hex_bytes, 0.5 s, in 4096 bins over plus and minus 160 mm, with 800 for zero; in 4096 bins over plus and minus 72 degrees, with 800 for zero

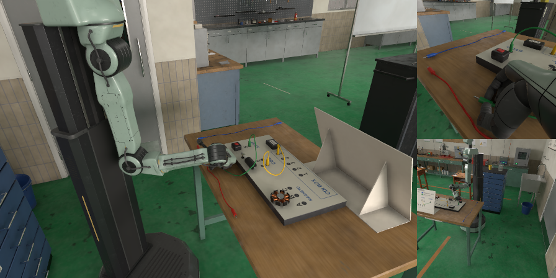R 5 701 1017, -36 84 40, 74 0 68, 0, tips 22 41 128, 25 66 130, 8 53 88, -14 48 79. Base. Camera 700, -2 48 88, 100 5 0

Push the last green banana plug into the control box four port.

84D7FF783800800800FFF81387A7C281979A7BA8018017B58038027C6800800800
